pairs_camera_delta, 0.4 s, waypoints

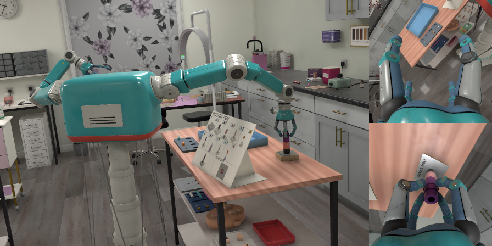R 495 56 1973, 10 97 23, 96 -4 -27, 30, tips 0 -21 123, 22 0 123, 0 22 124, -22 0 123. L -480 -255 2322, 81 58 5, 0 8 -100, 126, tips 0 73 123, 73 0 123, 0 -73 123, -73 0 123. Base. Camera 658, -9 -97 -22

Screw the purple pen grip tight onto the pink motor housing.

R: position x=+0 y=+1 z=+0 rotation rx=-1.0 ry=-11.6 rz=-2.6 grip=-18 thumb thumb_x=+0 thumb_y=+6 thumb_z=-2 index index_x=-10 index_y=+0 index_z=-3 middle middle_x=+0 middle_y=-10 middle_z=-4 ring ring_x=+10 ring_y=+0 ring_z=-3 | L: position x=+0 y=+0 z=+0 | base forward=+0 left=+0 turn_left=+0.0
